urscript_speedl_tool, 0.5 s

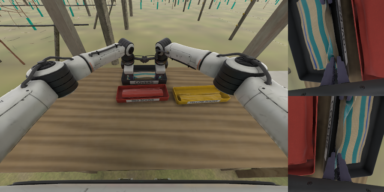R 89 430 548, -1 95 32, -2 -32 95, 7. L -85 431 545, 0 95 32, 1 32 -95, 8. Base. Head 0 49. Camera 472, 0 75 66, 100 0 0

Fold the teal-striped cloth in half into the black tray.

speedl(in_tool([0.000, 0.005, -0.011, -0.03, -0.02, 0.01]), a=5) # right
rq_move(227) # right
speedl(in_tool([0.000, -0.007, -0.011, 0.04, 0.00, 0.00]), a=5) # left
rq_move(227) # left
set_base([0.000, 0.000, 0.000])
set_head([0.00, 0.00])
